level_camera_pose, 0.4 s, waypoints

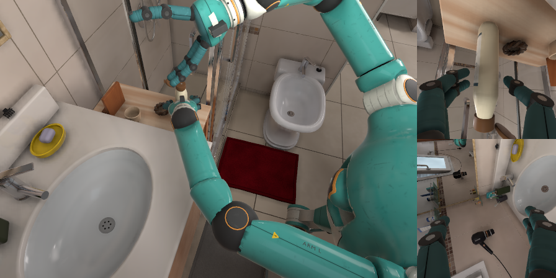R -82 306 406, -86 33 -39, 37 93 -2, 126, tips 0 -75 146, 12 74 147, -12 74 147. L -62 649 585, -11 58 81, -99 0 -14, 59, tips 0 39 146, 12 -37 147, -12 -37 147. Camera 714, 4 83 55, 100 -5 0
R479576351414533461537593498126t500500500i500500500m500500500 L484662396489558581401500486059t500500500i500500500m500500500

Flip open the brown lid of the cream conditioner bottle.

R480576351i500499500 L487652378489558581401500487059i500499500
